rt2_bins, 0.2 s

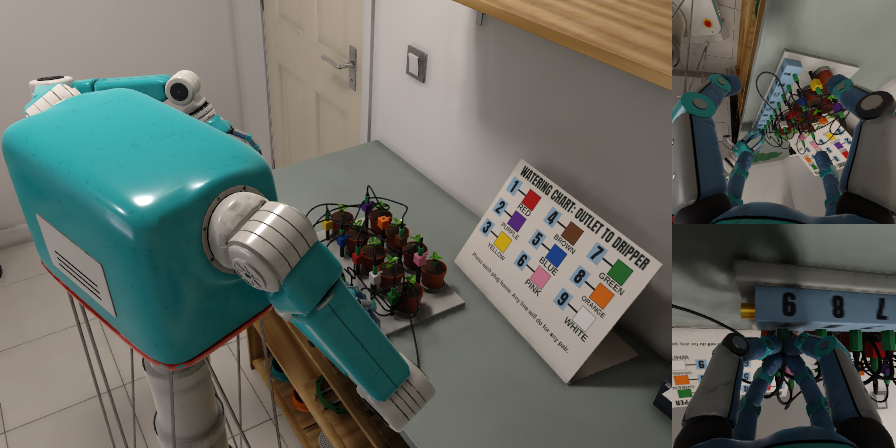R 357 -180 69, 80 -14 -59, 53 62 58, 9, tips 0 -12 121, 9 0 121, 0 10 122, -11 0 122. L 394 254 238, 23 -49 -84, 74 65 -18, 99, tips 0 56 123, 56 0 123, 0 -56 123, -56 0 124. Base. Camera -406 -787 1003, 60 54 -59, 67 -74 0

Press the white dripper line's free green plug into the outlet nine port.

0 127 128 129 128 128 128 212 128 128 128 129 128 128 128 131 128 125 128 128 128 128 128 128 128 128 54 128 128 128 128 128 128 128 128 128 128 128 128 128 128 128
